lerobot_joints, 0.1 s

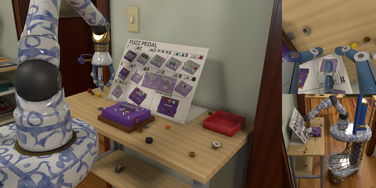R joints -46 34 -25 97 17 55 -22, 481 218 85, -3 -1 -100, 81 59 -3, 31, tips 0 -24 146, 20 12 147, -20 12 146. Torso joints 532. Base. Camera -272 -591 432, 74 58 -34, 62 -78 0
{"j1.pos": -46.1, "j2.pos": 33.7, "j3.pos": -25.4, "j4.pos": 97.3, "j5.pos": 17.1, "j6.pos": 54.5, "j7.pos": -22.0, "grip.pos": 22, "thumb_x.pos": 0.0, "thumb_y.pos": -23.6, "thumb_z.pos": 146.2, "index_x.pos": 20.1, "index_y.pos": 11.7, "index_z.pos": 146.9, "middle_x.pos": -20.3, "middle_y.pos": 11.8, "middle_z.pos": 146.1, "t1.pos": 531.9, "forward.pos": 0.0, "left.pos": 0.0, "turn_left.pos": 0.0}

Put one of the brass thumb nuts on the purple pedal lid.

{"j1.pos": -46.2, "j2.pos": 40.3, "j3.pos": -20.7, "j4.pos": 86.6, "j5.pos": 16.1, "j6.pos": 56.6, "j7.pos": -26.3, "grip.pos": 22, "thumb_x.pos": 0.0, "thumb_y.pos": -23.4, "thumb_z.pos": 146.1, "index_x.pos": 19.8, "index_y.pos": 11.6, "index_z.pos": 146.8, "middle_x.pos": -20.3, "middle_y.pos": 11.8, "middle_z.pos": 146.8, "t1.pos": 531.9, "forward.pos": 0.0, "left.pos": -0.1, "turn_left.pos": 0.0}
